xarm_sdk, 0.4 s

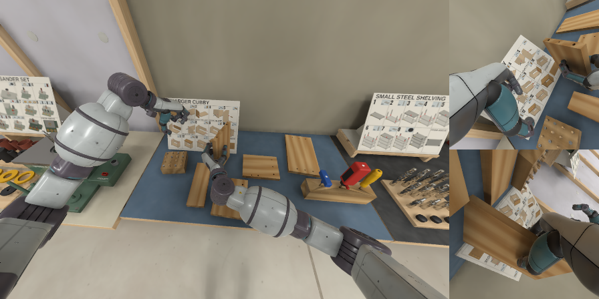R 719 66 919, 93 -36 1, 36 93 -1, 11, tips 22 40 153, 33 72 154, 6 72 154. L 732 270 1018, 10 7 -99, -82 57 -4, 36, tips 23 -16 148, 24 -91 137, 9 -55 93. Base. Head 5 46. Camera 200 7 1436, 70 6 -72, 8 -100 0
right.set_servo_cartesian([718.9, 66.2, 919.3, -60.5, 89.3, -81.5])
right.set_gripper_position(82)
right.move_thumb(21.6, 40.2, 153.0)
right.move_index(33.3, 71.8, 154.2)
right.move_middle(5.5, 72.2, 154.2)
left.set_servo_cartesian([732.2, 269.6, 1017.6, -177.5, 6.7, -124.5])
left.set_gripper_position(258)
left.move_thumb(22.6, -16.4, 147.9)
left.move_index(24.5, -91.2, 136.6)
left.move_middle(8.6, -54.7, 93.2)
base.move(0.0, 0.0, 0.0)
head.move(4.6, 45.8)

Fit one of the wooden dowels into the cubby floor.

right.set_servo_cartesian([718.9, 66.1, 919.3, -56.2, 89.3, -77.2])
right.set_gripper_position(0)
right.move_thumb(28.2, 79.2, 136.0)
right.move_index(29.0, 46.6, 142.5)
right.move_middle(6.6, 58.2, 147.2)
left.set_servo_cartesian([743.5, 274.2, 959.9, -177.4, 10.2, -141.6])
left.set_gripper_position(120)
left.move_thumb(24.4, -32.0, 133.5)
left.move_index(25.9, -80.5, 135.3)
left.move_middle(9.0, -54.6, 92.6)
base.move(0.2, 0.1, 0.0)
